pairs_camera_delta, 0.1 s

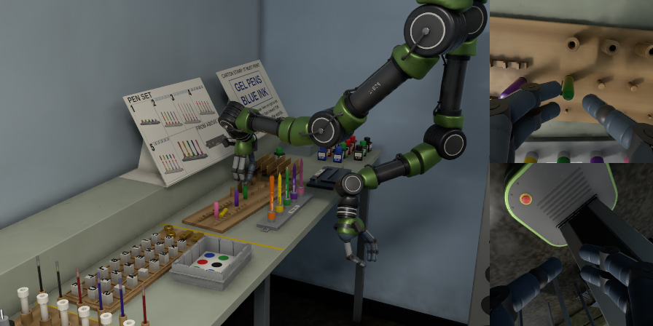R 375 298 1746, 48 87 10, 77 -47 44, 17, tips 0 -18 145, 12 16 147, -12 16 147. L 3 51 1875, 0 95 31, 54 -26 80, 20, tips 0 19 146, 12 -18 146, -12 -18 146. Base. Camera 1545, 0 -95 -30

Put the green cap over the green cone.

R: position x=+0 y=+0 z=+0 grip=+1 index index_x=+0 index_y=+0 index_z=+0 middle middle_x=+0 middle_y=+0 middle_z=-1 | L: position x=+0 y=+20 z=+6 rotation rx=-0.4 ry=+0.0 rz=+0.3 grip=-1 thumb thumb_x=+0 thumb_y=+0 thumb_z=+0 index index_x=+0 index_y=+0 index_z=+0 middle middle_x=+0 middle_y=+0 middle_z=+0 | base forward=+0 left=+0 turn_left=+0.0
